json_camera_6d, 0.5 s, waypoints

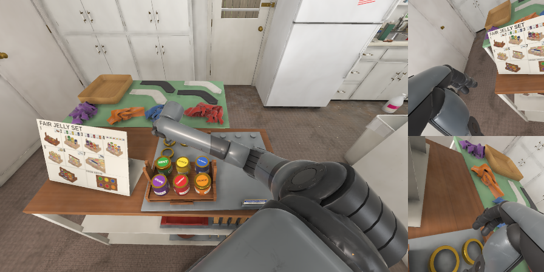R -196 7 753, 2 70 72, -70 -50 51, 73, tips 17 2 124, 28 92 125, 6 91 124, -13 40 67. L -554 186 165, 0 69 72, 57 59 -57, 96, tips 17 13 122, 29 -106 123, 6 -107 125, -18 -107 121. Base. Head -35 46. Camera 692, 0 -69 -72
{"right": {"position": [-0.196, 0.007, 0.753], "rotation": [-0.712, 0.515, -0.478, -0.702, -0.498, 0.510], "gripper": 0.073, "thumb": [0.017, 0.002, 0.124], "index": [0.028, 0.092, 0.125], "middle": [0.006, 0.091, 0.124], "ring": [-0.013, 0.040, 0.067]}, "left": {"position": [-0.554, 0.186, 0.165], "rotation": [0.822, -0.410, 0.395, 0.570, 0.592, -0.570], "gripper": 0.096, "thumb": [0.017, 0.013, 0.122], "index": [0.029, -0.106, 0.123], "middle": [0.006, -0.107, 0.125], "ring": [-0.018, -0.107, 0.121]}, "base": [0.000, 0.000, 0.000], "head": [-0.606, 0.804]}

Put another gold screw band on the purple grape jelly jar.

{"right": {"position": [-0.201, 0.059, 0.802], "rotation": [-0.712, 0.515, -0.477, -0.702, -0.499, 0.509], "gripper": 0.073, "thumb": [0.017, 0.000, 0.124], "index": [0.028, 0.093, 0.125], "middle": [0.006, 0.093, 0.124], "ring": [-0.013, 0.040, 0.066]}, "left": {"position": [-0.553, 0.187, 0.163], "rotation": [0.822, -0.410, 0.395, 0.570, 0.593, -0.569], "gripper": 0.096, "thumb": [0.017, 0.013, 0.122], "index": [0.029, -0.106, 0.123], "middle": [0.006, -0.107, 0.125], "ring": [-0.018, -0.107, 0.121]}, "base": [0.000, 0.000, 0.000], "head": [-0.605, 0.803]}
